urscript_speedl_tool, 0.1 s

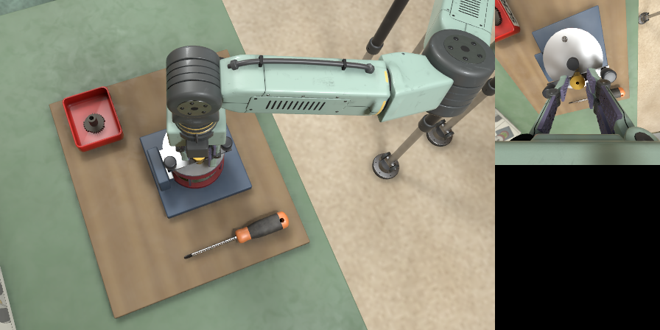R -27 820 299, 0 100 0, 100 0 6, 31. Base. Camera 1752, 6 95 32, 100 -7 0

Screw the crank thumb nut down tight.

speedl(in_tool([0.000, 0.003, 0.003, 0.00, -0.02, -2.01]), a=5)
rq_move(188)
set_base([0.000, 0.000, 0.00])
